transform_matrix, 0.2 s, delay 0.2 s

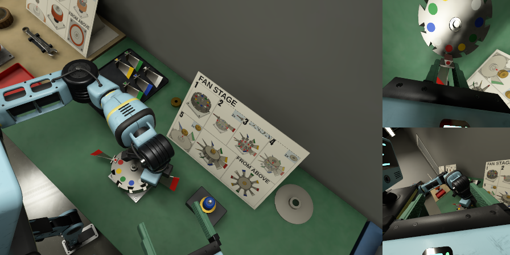R 418 -197 1266, 6 100 -7, 95 -8 -31, 110. L 467 -23 968, -1 1 -100, 79 61 0, 31. Base. Camera 369 -263 1828, 29 35 -89, 86 -50 9
right matrix: 0.318 0.946 0.064 0.418 0.045 -0.082 0.996 -0.197 0.947 -0.314 -0.069 1.266; gripper: 0.110
left matrix: -0.607 0.794 -0.006 0.467 0.794 0.607 0.015 -0.023 0.015 0.004 -1.000 0.968; gripper: 0.031
base: 0.000 0.000 0.000

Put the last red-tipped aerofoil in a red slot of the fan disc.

right matrix: 0.318 0.946 0.064 0.417 0.045 -0.083 0.996 -0.197 0.947 -0.314 -0.069 1.266
left matrix: -0.608 0.794 -0.002 0.465 0.794 0.608 0.007 -0.023 0.007 0.003 -1.000 0.965; gripper: 0.000
